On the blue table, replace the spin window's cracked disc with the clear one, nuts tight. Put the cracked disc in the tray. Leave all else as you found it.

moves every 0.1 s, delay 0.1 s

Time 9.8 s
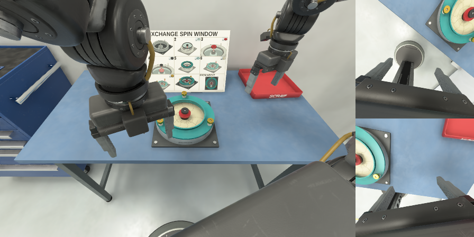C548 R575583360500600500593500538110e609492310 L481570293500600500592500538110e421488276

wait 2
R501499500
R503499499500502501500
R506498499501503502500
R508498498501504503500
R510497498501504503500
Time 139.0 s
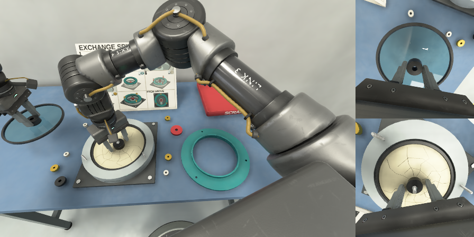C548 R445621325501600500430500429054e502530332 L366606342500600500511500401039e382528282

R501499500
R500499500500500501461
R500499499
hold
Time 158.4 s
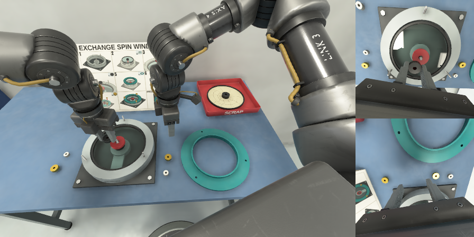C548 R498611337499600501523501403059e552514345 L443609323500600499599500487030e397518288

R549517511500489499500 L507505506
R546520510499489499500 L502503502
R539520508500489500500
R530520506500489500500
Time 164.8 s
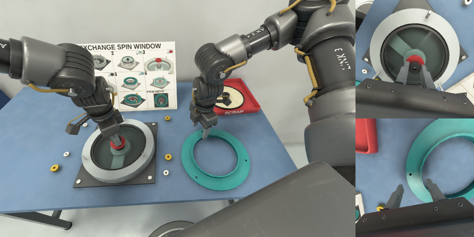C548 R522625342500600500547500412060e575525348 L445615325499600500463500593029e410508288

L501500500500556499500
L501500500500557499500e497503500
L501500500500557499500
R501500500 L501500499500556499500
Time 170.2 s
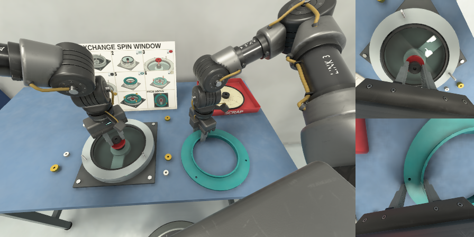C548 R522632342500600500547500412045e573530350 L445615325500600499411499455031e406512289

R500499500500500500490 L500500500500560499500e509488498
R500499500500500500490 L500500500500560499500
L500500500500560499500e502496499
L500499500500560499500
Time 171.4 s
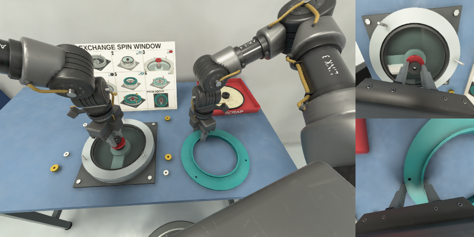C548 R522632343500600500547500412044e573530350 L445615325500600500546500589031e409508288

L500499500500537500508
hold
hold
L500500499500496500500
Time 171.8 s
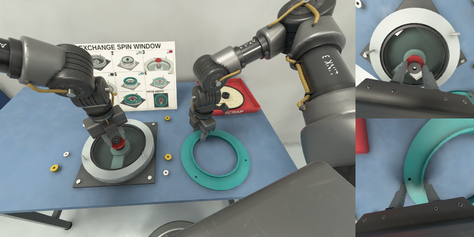C548 R522632343500600500547500412044e573530350 L445615325500600500579500562039e411506287

L500500499500477500500
L500500500500456500500
L500500500500442500500
L500500500500441500500
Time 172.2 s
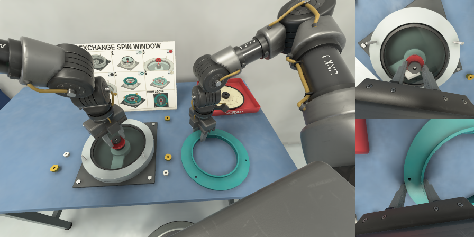C548 R522632343500600500547500412044e573530350 L445615325500600500548500588039e408509288

L500500500500441500500
L500500500500440500500
L500500499500440500500
L500500499499441500500
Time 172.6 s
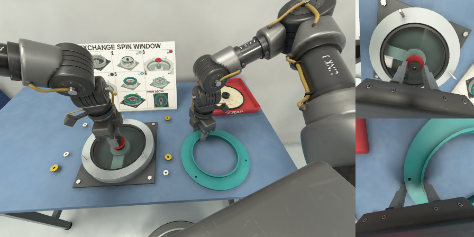C548 R522632343500600500547500412044e574530350 L445615325500600500467500594039e404514289

L500500499499440500500e495509502
L499500500500440501500
L500500500500441501500
L500500500500441500500
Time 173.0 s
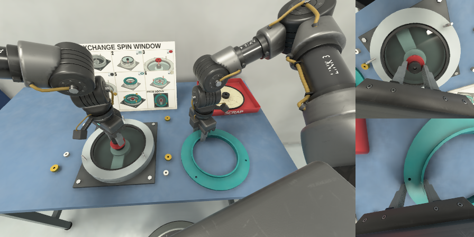C548 R522632343500600500547500412044e573530350 L445615325500600500408500539039e401518290

L500500499500440500500
L500500499500441501500e496509502
L500500500500441501500
L500500500499441500500
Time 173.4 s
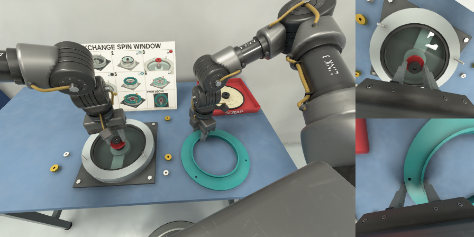C548 R522632343500600500547500412044e574530350 L445615325500600500410500457039e399523291

L500500500500441500500e499501500
L500500500500440500500e501497499
L501500499500441500500
L500500499499441500500e501499500
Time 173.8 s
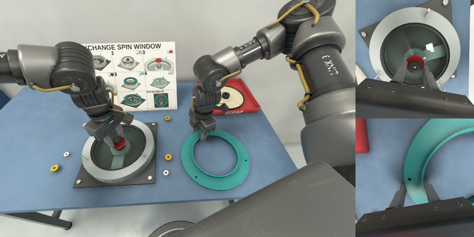C548 R522632343500600500547500412044e573530350 L445615325500600500472500404039e398524291

L500499500499441500500
L500499500500444501500e500502501
L500500499500464500500
L500500499500485500500
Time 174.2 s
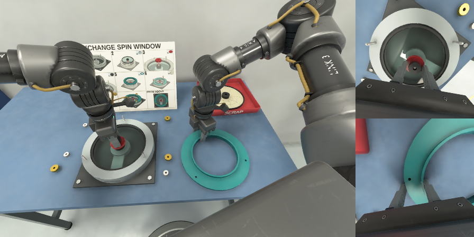C548 R522632343500600500547500412044e573530350 L445615325500600500548500412039e398525291

hold
L500500500500500500461
hold
hold
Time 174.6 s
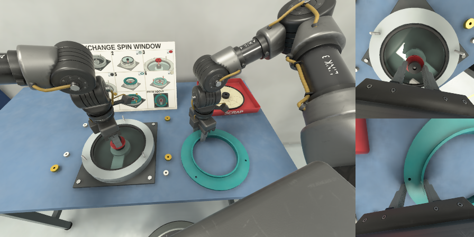C548 R522632343500600500547500412044e573530350 L445615325500600500553499415035e398525291

hold
L499500499500504500500
L499500499500523500500
L499500499500545500500e505491499
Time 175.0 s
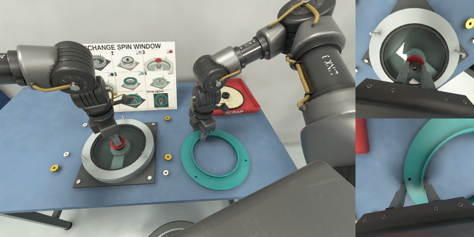C548 R522632343500600500547500412044e573530350 L445615325500600500549499413029e398525291

L499500500500558500500
L499500500500559500500
L499500500500560500500e505488498
L499500500500560499500
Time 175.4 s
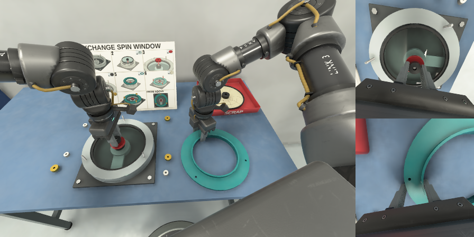C548 R522632343500600500547500412044e573530350 L445615325500600499474499403029e400520290

L500500500500560499500
L500500500501560499500e506488497
L500500500501560499500
L500500500500560499500
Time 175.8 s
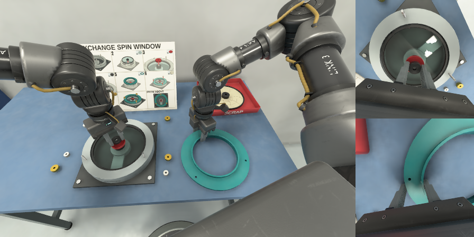C548 R522632343500600500547500412044e574530350 L445615325500600499411499455029e403515290

L500500500500560499500
L500500500500560499500e507488497
L500500500500561499500
L500500500500561499500
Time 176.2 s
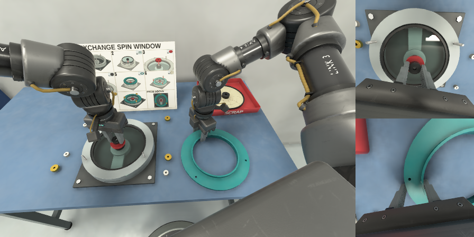C548 R522632343500600500547500412044e573530350 L445615325499600499407499536029e407511289

L500500500500560499500
L501500500500559499500
L501500500500560499500e502497499
L501500500499560499500
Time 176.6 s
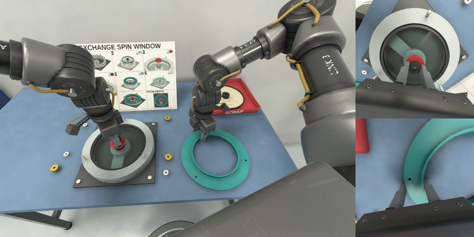C548 R522632343500600500547500412044e574530350 L445615325499600500464500593029e409508288

L501500500499560499500e497502500
L501500500499559499500
L501500500499560499500
L501500500499556499500
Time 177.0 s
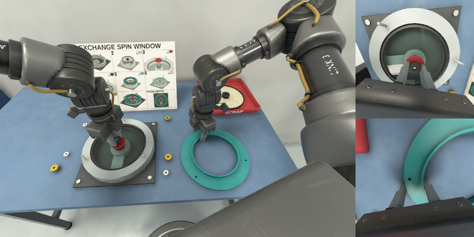C548 R522632343500600500547500412044e574530350 L445615325500600500546500589029e410507288

L501500499499537500500
hold
hold
L501500499500500500500
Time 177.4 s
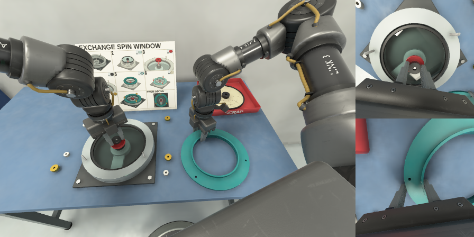C548 R522632343500600500547500412044e574530350 L445615325500600500579500562029e411506287

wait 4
R501499499
hold
hold
hold
R500494499 L501500499500500500510
R500489499
R500483499
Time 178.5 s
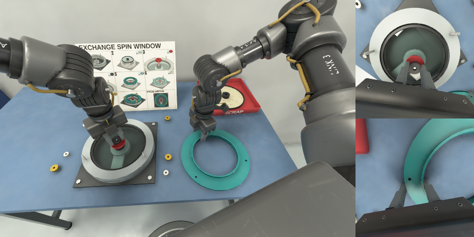C548 R522631342500600501547501412044e574529349 L445615325500600500579500561033e411506287

R501480499
R500475499
R500475499e503482494 L499500500500496500500
R500477499e501482494 L499500500500476500500
